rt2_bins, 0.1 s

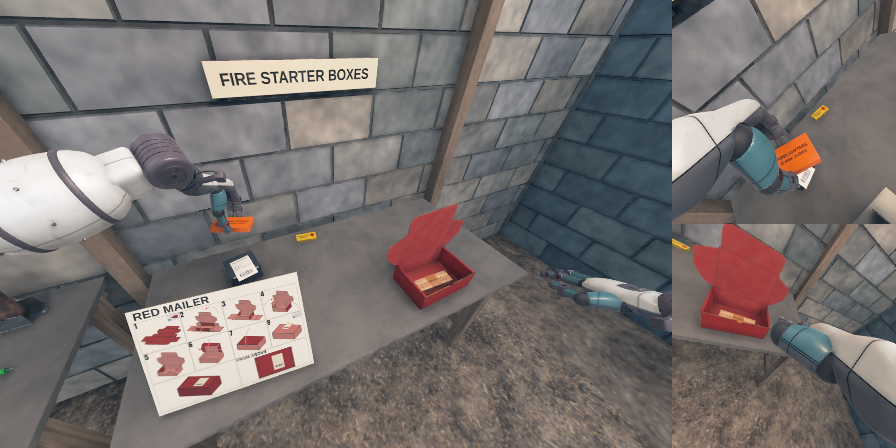R 473 -567 1019, -1 1 -100, 100 6 0, 51, tips 75 112 84, 38 177 120, 6 189 125. L 621 368 1152, -3 -5 -100, -99 -12 4, 51, tips 22 -21 153, 30 -92 154, 5 -92 155. Base. Camera 124 8 1553, 78 7 -62, 10 -100 0

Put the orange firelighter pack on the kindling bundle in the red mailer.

0 128 128 128 128 128 128 147 129 128 128 128 128 128 128 128 128 130 106 132 128 128 125 179 128 128 128 128 128 128 128 128 128 128 128 128
